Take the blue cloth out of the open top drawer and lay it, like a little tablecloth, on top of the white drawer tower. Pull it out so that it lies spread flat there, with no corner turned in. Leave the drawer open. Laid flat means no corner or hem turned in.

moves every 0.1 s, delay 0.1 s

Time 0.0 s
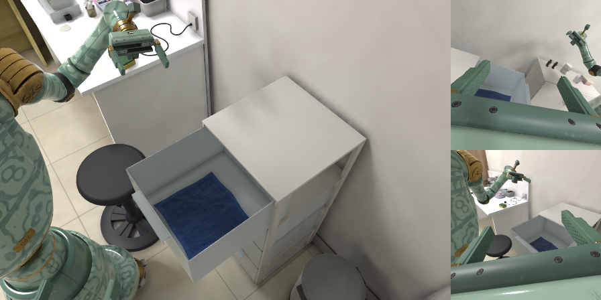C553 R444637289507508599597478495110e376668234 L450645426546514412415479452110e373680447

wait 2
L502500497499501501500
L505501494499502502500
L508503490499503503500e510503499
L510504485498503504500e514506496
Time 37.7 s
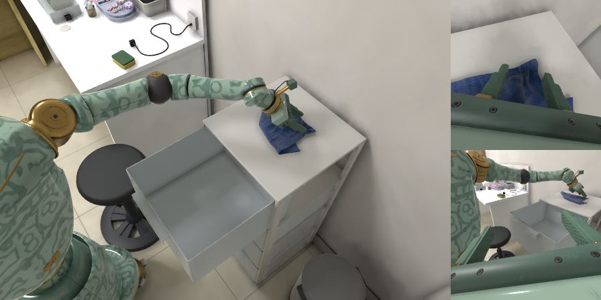C553 R444670289507508599597478495110e377698221 L567709432577564501501500400056e452675439

L499508500
L499506500
L500504500
hold
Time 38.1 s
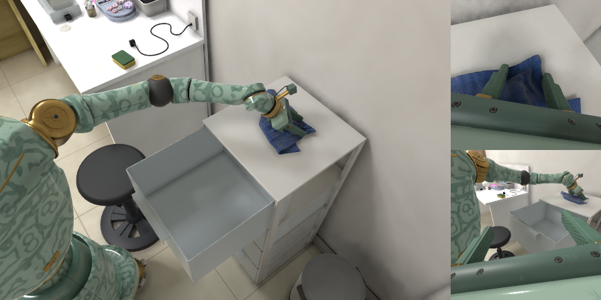C553 R444670289507508599597478495110e377698221 L567712432577564501501500400056e452676438

hold
hold
L499503500500500501490
L498503500500500501490
L498502500501500500490
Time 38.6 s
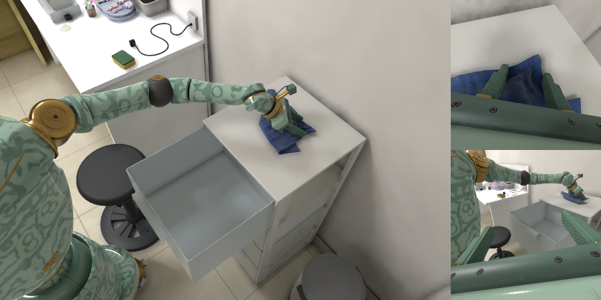C553 R444670289507508599597478495110e377698221 L567712431577564501501500400046e452676439

L498502500501500500490
L498503501500500501490
L498503501500500501490
L498502501500500501490
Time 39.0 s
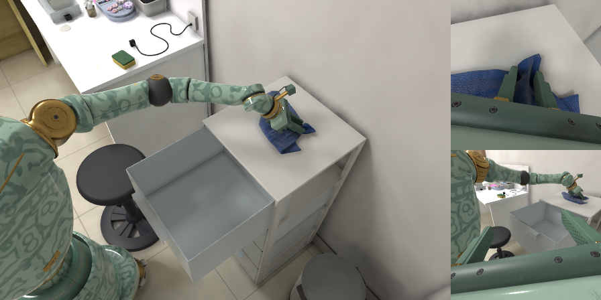C553 R444670289507508599597478495110e377698221 L566712431577564501501500400026e451676439

L498502500500500501490
L498502500500500501491
L498502500501500501492
L498502501
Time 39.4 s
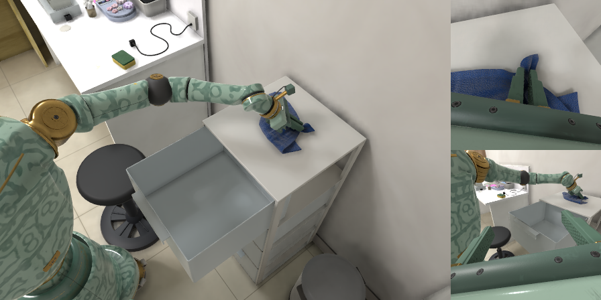C553 R444670289507508599597478495110e377698221 L565712431577564501501500400008e451676440

L497501501
L496495501500500500500
L494487501500500499500
L493478502500500497500
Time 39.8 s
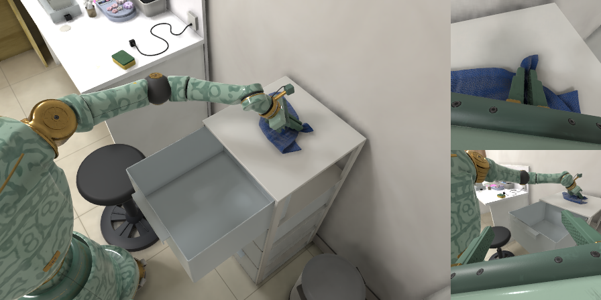C553 R444670289507508599597478495110e377698221 L564710432577564501501501400007e450675442

L492474502500500497500
L493477501500500498500
L495483501499500498500
L497491500
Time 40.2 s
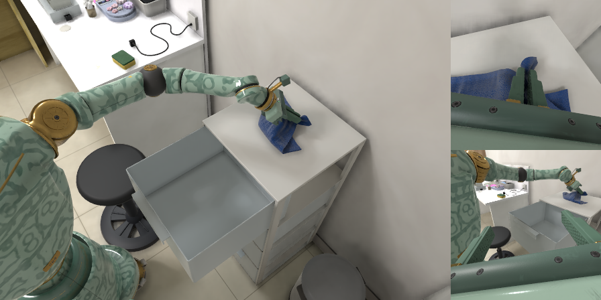C553 R444670289507508599597478495110e377698221 L562702432579561502501501400007e447671446

hold
hold
hold
L495492500500501499500
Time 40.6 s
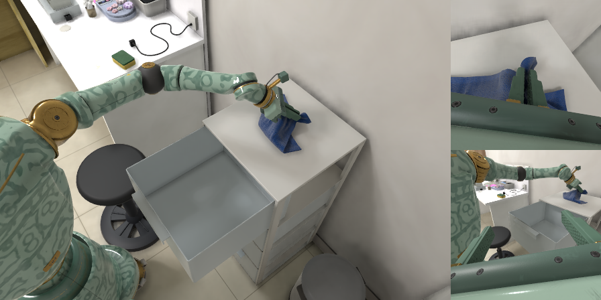C553 R444670289507508599597478495110e377698221 L561700432580560501501500400007e446670447

L490483500
R499499500 L483475499500501498500
L478470498500502497500
L472471498500502497500
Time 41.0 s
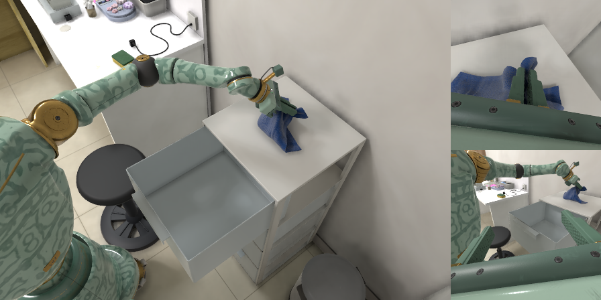C553 R444670289507508599597478495110e377698221 L554690432582558500500500400007e440664453

L468475497500502497500
L464484496500502497500
L462493495500502498500e468465514
L461504495500502498500
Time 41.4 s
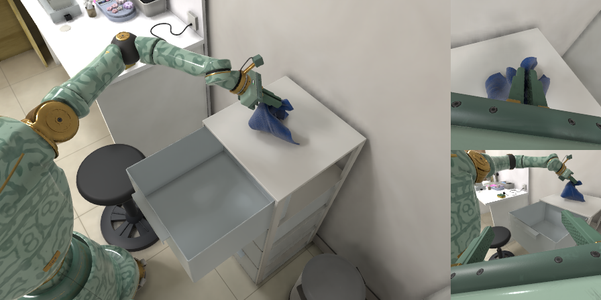C553 R444670289507508599597478495110e377698221 L539683430584554498497501400007e427649460

L462512496
L466518496
L471519496500502500500
L474521496
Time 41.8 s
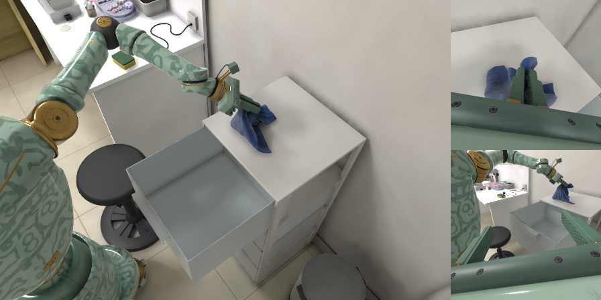C553 R444670289507508599597478495110e377698221 L525690429585553497496501400007e416641463

L476521497
L481518498500501500500
L487513498
L493507499
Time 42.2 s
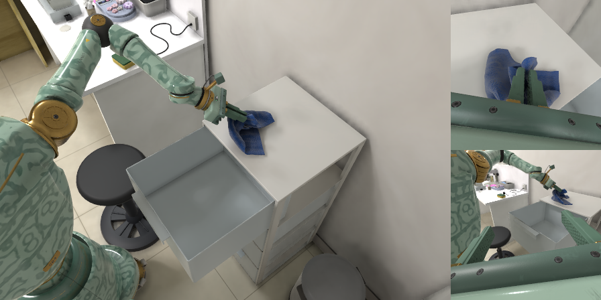C553 R444670289507508599597478495110e377698221 L517697428585552495494500400007e412641464

L497502500
hold
hold
L502491501500500501500
L504481501500500502500
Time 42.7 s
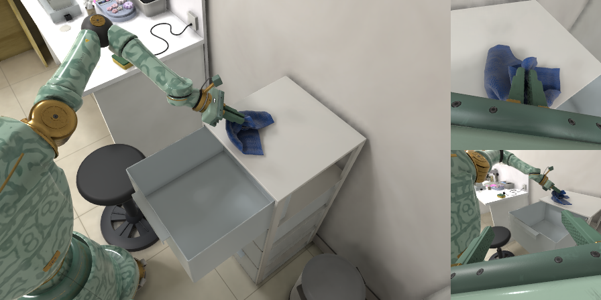C553 R444670289507508599597478495110e377698221 L516698428585553495494500400007e411641464

L506471500500500504500
L507464500500500504500
L508460499500500504500
L508459499500500504500
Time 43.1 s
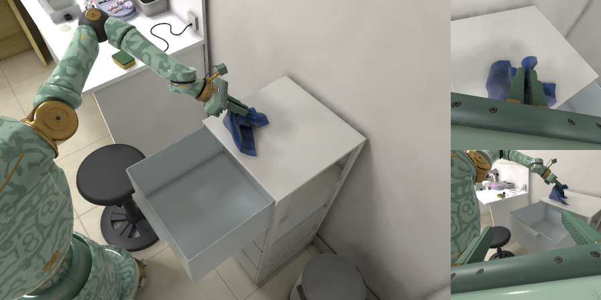C553 R444670289507508599597478495110e377698221 L519685428582557496495501400007e412633462

L509459498500501504500
L510459497500501504500e508486493
L511459495500500503500e511488492
L512457493500500502500
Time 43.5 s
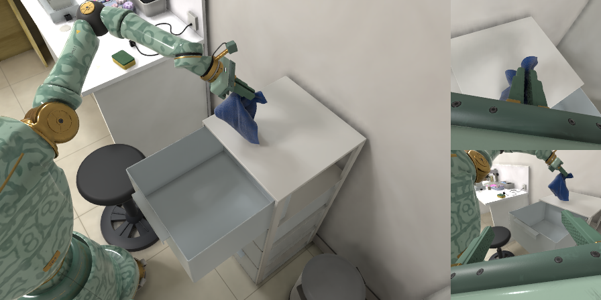C553 R444670289507508599597478495110e377698221 L523667427578562496494501400007e415627459

L512457492500500502500
L512456493500500502500
L512456493500500502500
L513456493500500502500
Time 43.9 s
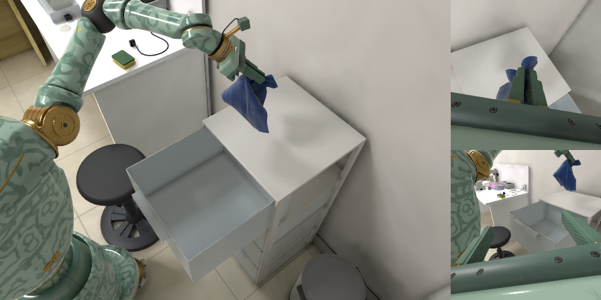C553 R444670289507508599597478495110e377698221 L529649424575566496494501400007e422621453

L512458493
L511461493499500501500
L508469494499501501500
L505480496
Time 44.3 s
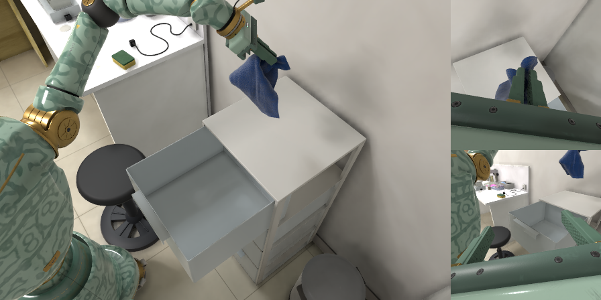C553 R444670289507508599597478495110e377698221 L534632421573568496494500400007e427611444

L502490499500500500500
L501496500
L500499500
hold
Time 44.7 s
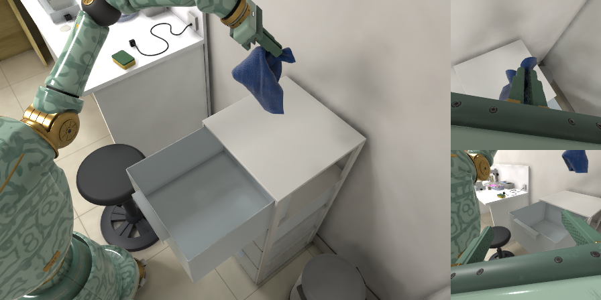C553 R444670289507508599597478495110e377698221 L535628420573568496494500400007e428610442

hold
L499500501
L498502506500499500500
L495507517500498500500
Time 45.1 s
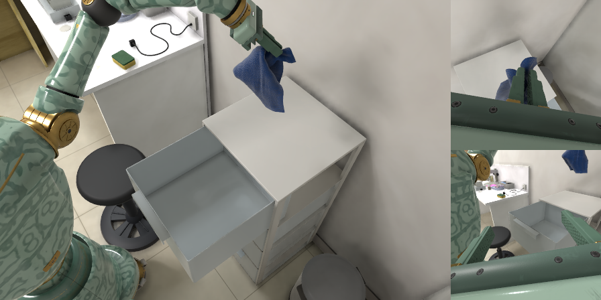C553 R444670289507508599597478495110e377698221 L535629421573568496494500400007e428610443

L491514529500496500500e492516518
L489522537500495501500e489526524
L489531538499495501500e491533525
L491539531499497501500e494538524
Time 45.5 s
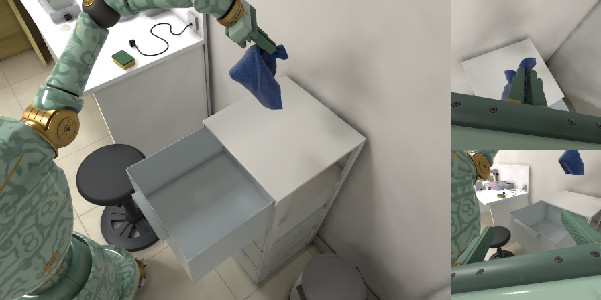C553 R444670289507508599597478495110e377698221 L532636433573568500500500400007e424621452

L494543519e498543521
L497542505500500501500e503544516
L502538492500502501500e509542509
L505530482501504500500e513536503
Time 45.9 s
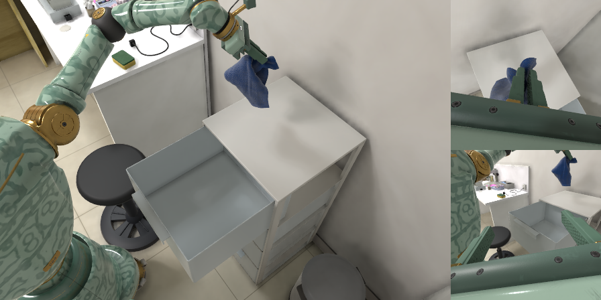C553 R444670289507508599597478495110e377698221 L530652440573569500501498400007e423635459

L506521477501504499500e512529500
L505512478501503498500e512523498
L503506485501503498500e509516498
L501502493e503506499
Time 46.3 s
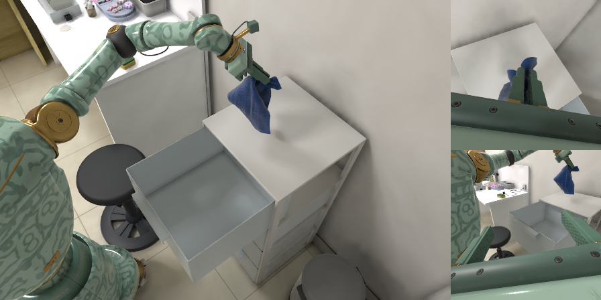C553 R444670289507508599597478495110e377698221 L533662430574567496495500400007e429650459

L500500498
hold
hold
L503508500
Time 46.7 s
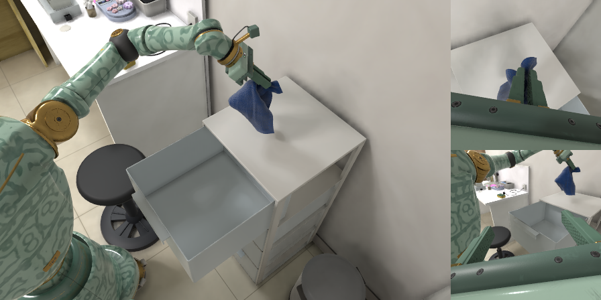C553 R444670289507508599597478495110e377698221 L533662429574567496494500400007e430650459

L507517500
L510524500500500499500
L512526501
L515526501499500499500
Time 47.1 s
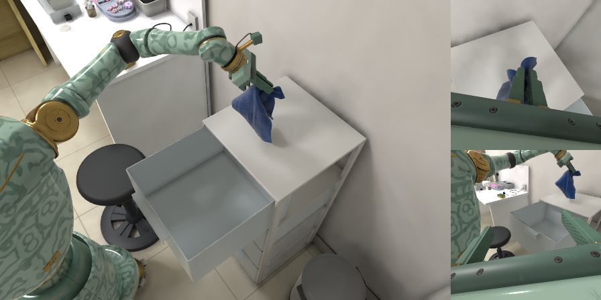C553 R444670289507508599597478495110e377698221 L536670429575566496494500400007e431652459

L517526501499499498500
L518525501
L519524501
L520524501500500499500
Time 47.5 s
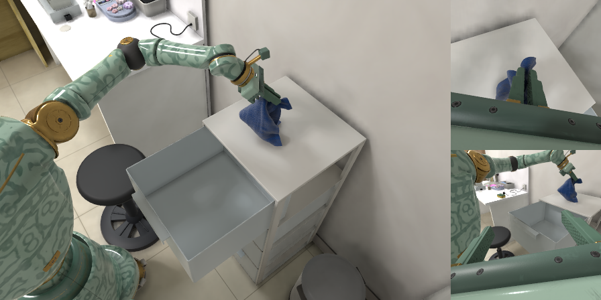C553 R444670289507508599597478495110e377698221 L544682430576565495495499400007e436660455

L520524500500499498500
L520523501501499498500
L519522501
L518521500500499499500
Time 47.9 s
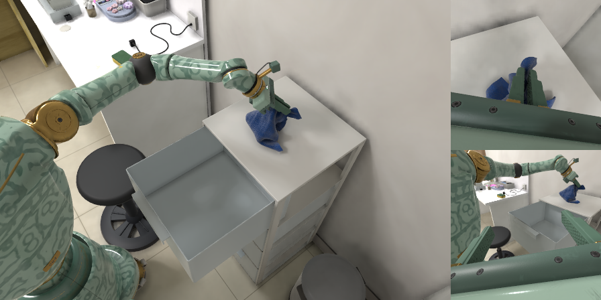C553 R444670289507508599597478495110e377698221 L553692430577564496495500400007e442669450

L516520500500499499500
L516519501
L515519501500499499500
L515519501
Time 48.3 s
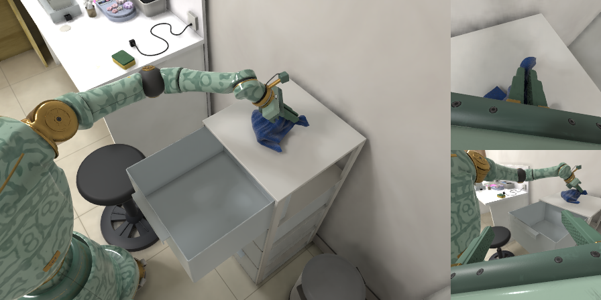C553 R444670289507508599597478495110e377698221 L560700430578563497496500400007e447674445

L515518501500499499500
L514516501
L511512500
L505507500
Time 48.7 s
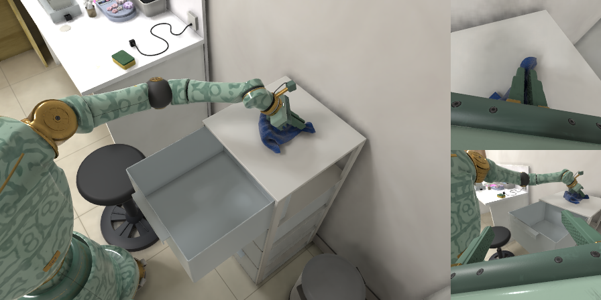C553 R444670289507508599597478495110e377698221 L568709430578562497497499400007e453679437

hold
hold
hold
L500498501500500499528
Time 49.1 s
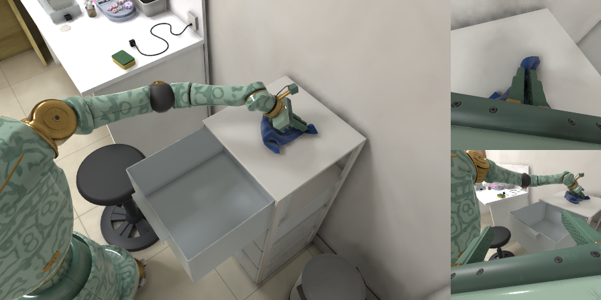C553 R444670289507508599597478495110e377698221 L568710430578562498497500400007e453680436

L500497502500500499533
L500497502
L500495501
L497489500500500501500
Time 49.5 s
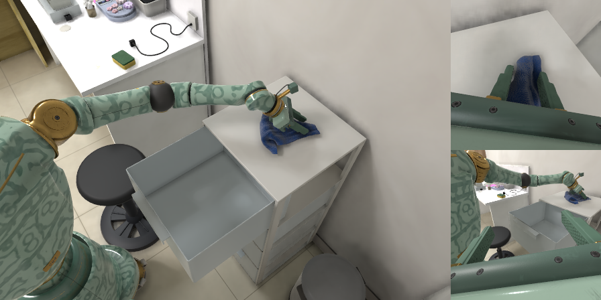C553 R444670289507508599597478495110e377698221 L569709431579561498497499400040e453679436

L494483500500500503504
L491477500500500504500
L491475499500500504500
L492478499500500503500
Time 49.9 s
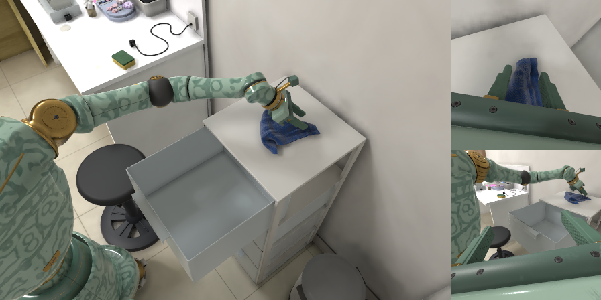C553 R444670289507508599597478495110e377698221 L565700430576565498497500400044e452675439

L493484499500500502500
L496490500
L499496500500500501500
L500499500
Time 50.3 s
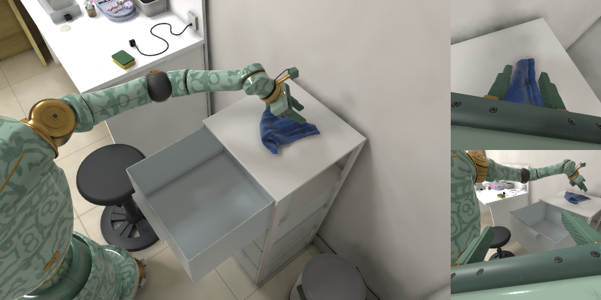C553 R444670289507508599597478495110e377698221 L564696430574567498498500400044e452673440

hold
L501500500500500499504
L508505500500499497500
L516511499500497495506
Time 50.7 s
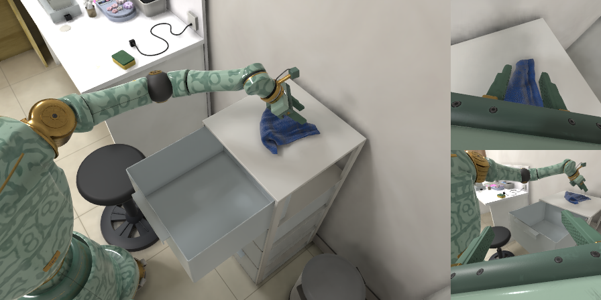C553 R444670289507508599597478495110e377698221 L565697430575566498498500400048e453673439

L522515498500496493500
L523517498500497493500
L517521499500498495500
L509522500
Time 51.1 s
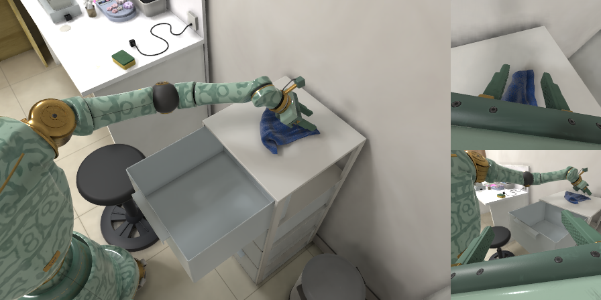C553 R444670289507508599597478495110e377698221 L574704429581559501502499400052e458678430

L504518500
L501512500
L500509500
L499507501
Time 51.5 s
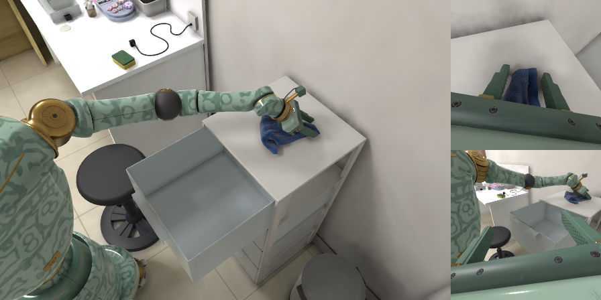C553 R444670289507508599597478495110e377698221 L576711429581559502503499400052e459680428

L499504500
hold
hold
L499500499500500501487
L499500500500500501475
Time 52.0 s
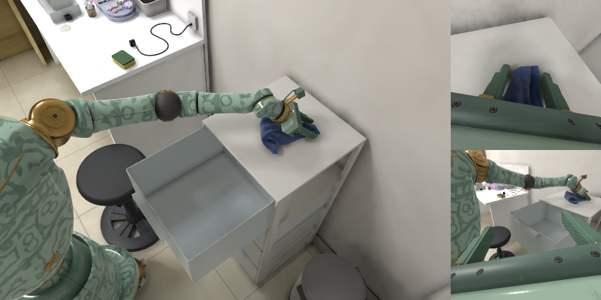C553 R444670289507508599597478495110e377698221 L575712430581559502503499400052e458680428

L498500500501500500500
L498500502501500500490
L498500501500500500490
L498500501500500500491
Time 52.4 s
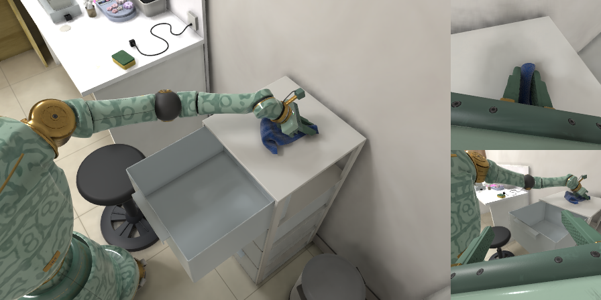C553 R444670289507508599597478495110e377698221 L575712429581559502503500400017e458681428

L497500501500500500491
hold
L498500501
L497500501
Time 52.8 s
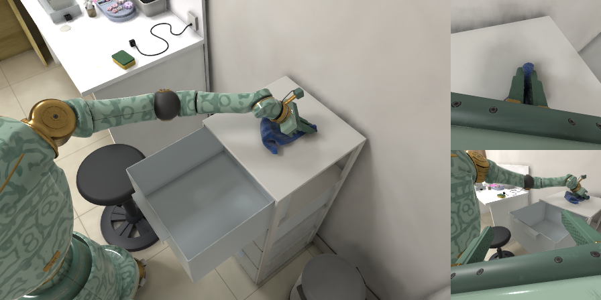C553 R444670289507508599597478495110e377698221 L575712429581558502503499400008e457681429

hold
L497499500
L496492500
L494484501
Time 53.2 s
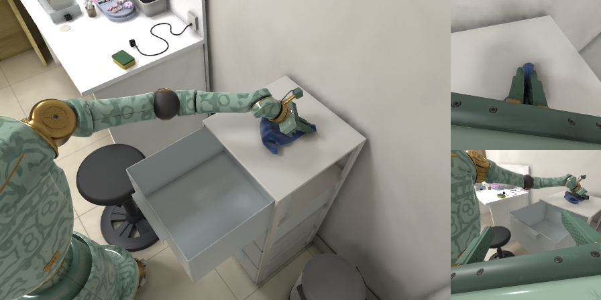C553 R444670289507508599597478495110e377698221 L574712429581559502503499400008e457681430

L493476502500500499500
L491473501
L489471501500500499500
L487470502
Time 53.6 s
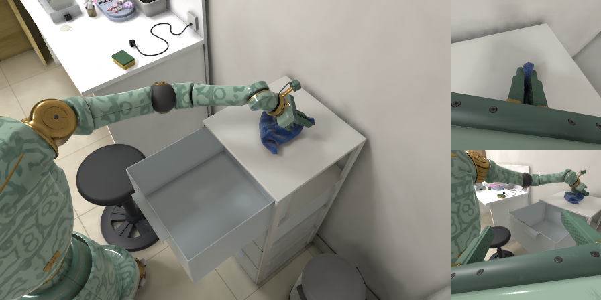C553 R444670289507508599597478495110e377698221 L570702430581558502503500400008e453677437

L485470502
L484472501
L487478500
L491484500
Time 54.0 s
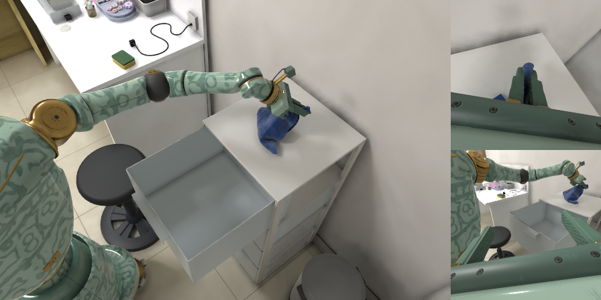C553 R444670289507508599597478495110e377698221 L564690431582558502503500400008e449672444

L495491501
L498497500
hold
hold
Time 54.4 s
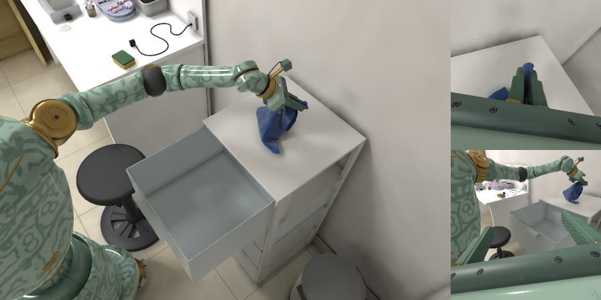C553 R444670289507508599597478495110e377698221 L562687431582558502503500400008e448671445

hold
hold
L496489498500501499500
L491478495500501498500
L486466492500502498500
